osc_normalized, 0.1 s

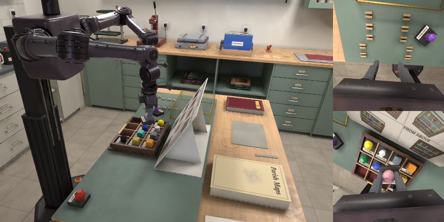R 518 -139 156, -6 14 -99, 41 -90 -15, 30. L 451 290 123, 0 0 -100, -15 -99 0, 50. Base. Camera 712 -1103 673, -10 89 -45, 99 13 2

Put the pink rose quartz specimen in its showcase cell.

[0.000, 0.000, 0.000, 0.000, 0.000, 0.000, 1.00, 0.000, 0.000, 0.000, 0.000, 0.000, 0.000, 0.09, -0.011, 0.125, -0.094]
